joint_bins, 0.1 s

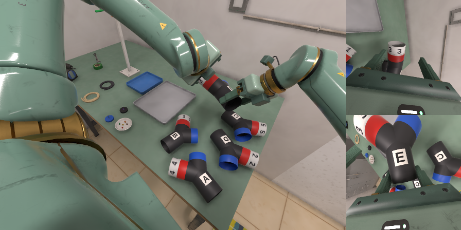R joints 90 -12 -66 47 -117 92 -29, 543 187 184, -13 58 -81, 79 -44 -43, 61. L joints -23 133 32 136 70 -80 18, 524 296 268, 79 25 -56, 62 -29 73, 88. Torso joints 274. Camera 148 58 508, 47 50 -73, 73 -69 0

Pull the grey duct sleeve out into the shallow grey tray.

130 126 130 120 132 132 124 119 128 128 128 128 128 128 128 204 128
